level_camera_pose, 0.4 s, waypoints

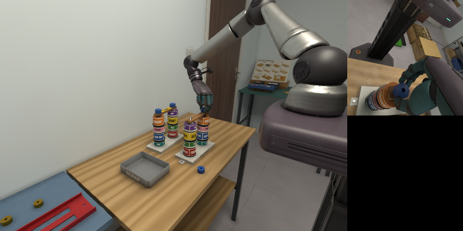R 148 270 818, 0 100 -1, 43 0 -90, 28, tips 15 22 124, 24 65 126, 6 65 126, -10 40 66, -21 39 60. Base. Camera 1283, 0 35 94, 100 0 0
R537568455500600499543500410028t500500500i500500500m500500500r500500500l500500500 B500500500

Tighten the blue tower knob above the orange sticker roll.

R537568455500600499540499408007t505544481i497477491m499480489r500500497l501500497
